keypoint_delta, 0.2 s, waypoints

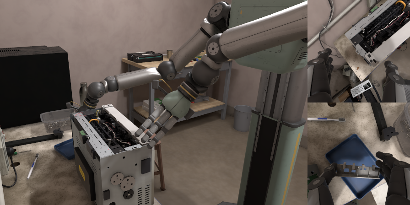R -358 559 1067, -45 89 -1, -24 -11 96, 95, tips 0 -62 145, 23 50 147, 0 50 147, -23 60 146. L -3 344 656, -64 76 -10, 18 28 94, 126, tips 0 76 145, 23 -74 147, 0 -74 147, -23 -74 147. Camera 1403, 0 35 93, 100 -1 0

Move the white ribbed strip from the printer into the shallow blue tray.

R500524496492497518507501488t500508501i500499500m500498500r500490501 L500500500t500500500
